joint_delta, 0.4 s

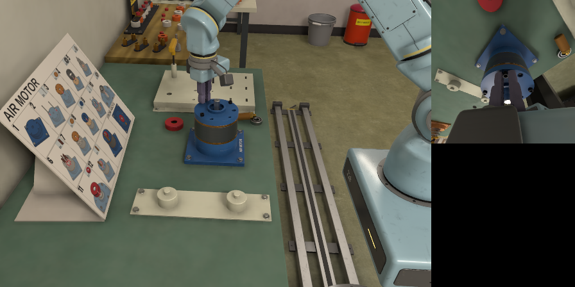R joints 28 38 5 102 -17 46 5, 529 -221 113, 0 0 -100, -61 -79 0, 8. Torso joints 585. Base. Camera 463 624 574, 3 -81 -58, -100 -5 2

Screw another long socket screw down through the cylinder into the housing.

R396507348492643509908492 B500500500
